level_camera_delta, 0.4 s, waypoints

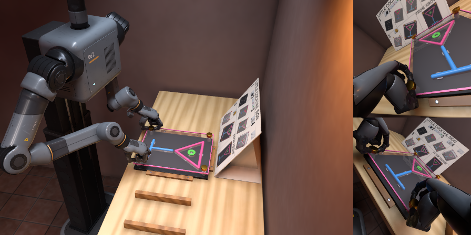R -151 969 1006, -1 100 2, 98 1 19, 8, tips 15 29 107, 25 63 108, 6 44 72, -13 40 63. L -111 969 1225, -1 100 0, -97 -1 -24, 8, tips 17 -29 107, 26 -64 108, 6 -44 72, -13 -40 63. Base. Camera 1006, 1 59 81, 100 -1 0

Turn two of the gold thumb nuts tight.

R500498501499604500492t503509497i499490497m500500495r500500495 L503500499499604500492t501490497i499510495m500500495r500500495 B500500500
